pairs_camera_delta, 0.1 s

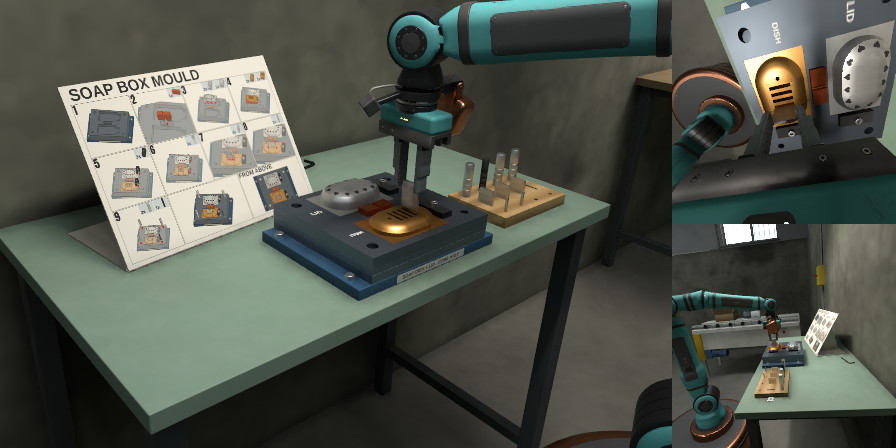R 118 -68 1049, -3 91 42, -65 -34 68, 33. Camera 1332, 3 -91 -42

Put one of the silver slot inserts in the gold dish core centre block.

position x=+0 y=+8 z=+3 rotation rx=+0.1 ry=-0.2 rz=+0.4 grip=-33
